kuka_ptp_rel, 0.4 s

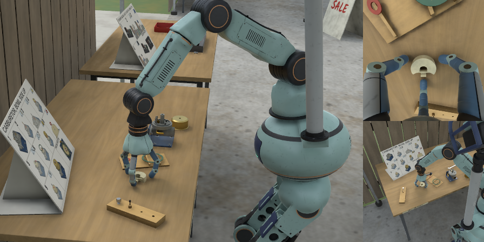R joints -33 47 88 -7 39 -105, 454 305 18, 0 -1 -100, -80 60 -1, 71, tips 0 -44 146, 38 22 147, -38 22 147. Torso joints 276. Base. Camera 198 1832 852, 7 -92 -38, -99 -10 4

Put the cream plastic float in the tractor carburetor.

PTP_REL {A1 0.00, A2 0.04, A3 -0.06, A4 0.01, A5 0.03, A6 -0.01}
GRIP(47.6)
SET_thumb({thumb_x 0.0, thumb_y 12.7, thumb_z 0.0})
SET_index({index_x -11.1, index_y -6.4, index_z 0.5})
SET_middle({middle_x 11.2, middle_y -6.5, middle_z 0.0})
